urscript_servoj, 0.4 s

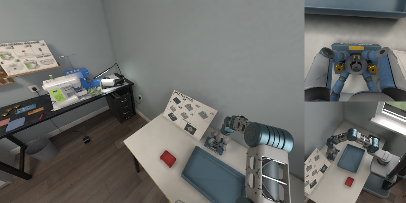R joints 7 -26 52 82 -1 46 -31, 662 131 794, 1 1 -100, 64 77 1, 50, tips 0 -33 156, 35 0 157, 0 37 157, -34 0 157. Torso joints 581. Base. Camera 5 223 1565, 58 53 -62, 67 -74 0
servoj([0.1282, -0.4565, 0.9000, 1.4324, -0.0095, 0.7987, -0.5379])
rq_move(175)
set_thumb([0.000, -0.033, 0.156])
set_index([0.035, 0.000, 0.157])
set_middle([0.000, 0.037, 0.157])
set_ring([-0.034, 0.000, 0.157])
set_torso([0.581])
set_base([0.000, 0.000, 0.0000])

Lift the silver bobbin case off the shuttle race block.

servoj([0.1868, -0.4890, 0.8610, 1.5067, -0.0030, 0.7709, -0.7042])
rq_move(199)
set_thumb([0.000, -0.011, 0.147])
set_index([0.000, 0.000, 0.138])
set_middle([0.000, 0.000, 0.139])
set_ring([0.001, 0.000, 0.138])
set_base([0.000, 0.000, -0.0004])
